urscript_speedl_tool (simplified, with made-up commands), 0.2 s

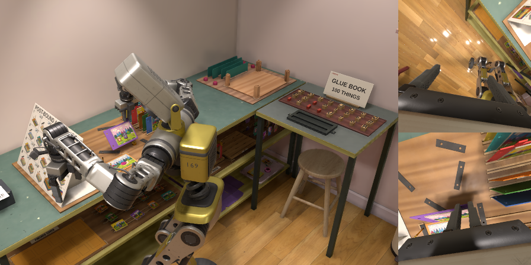R -384 1037 1777, -12 98 12, 71 0 71, 16. L -438 856 1018, 0 100 0, 26 0 96, 110. Base. Camera 1185, -1 54 84, 100 1 0

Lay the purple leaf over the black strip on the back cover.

right: speedl(in_tool([-0.067, -0.078, 0.010, 0.02, -0.71, 0.01]), a=5)
right: rq_move(224)
left: speedl(in_tool([0.000, 0.000, 0.000, 0.00, 0.00, 0.00]), a=5)
left: rq_move(0)
set_base([0.000, 0.000, 0.00])
